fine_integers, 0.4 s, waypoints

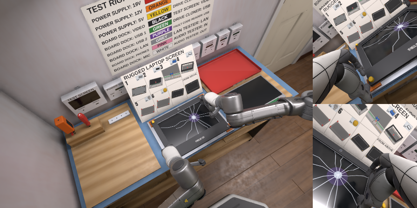R 681 -87 869, 1 0 -100, 100 -2 1, 34, tips 14 16 125, 16 85 127, 7 47 80, -11 43 71. L 542 201 860, 0 0 -100, -100 0 0, 11, tips 16 -31 122, 18 -71 124, 6 -47 80, -11 -44 71. Base. Camera 335 300 1726, 51 -17 -85, -46 -88 -10
68138,-8722,86927,22325,21927,127,3379,1381,1621,12469,1623,8545,12655,703,4696,7996,-1069,4339,7114,54155,20084,86033,22234,-22193,108,1139,1649,-3112,12203,1812,-7052,12380,649,-4689,8001,-1068,-4355,7115,0,0,0

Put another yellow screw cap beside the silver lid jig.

67532,-1169,85074,22103,22293,-40,3373,1362,1616,12468,1631,8524,12600,705,4707,7960,-1068,4354,7082,54816,19700,85375,22373,-22143,84,1204,1591,-3114,12171,1781,-6955,12325,644,-4701,8046,-1041,-4357,7090,-21,33,-1
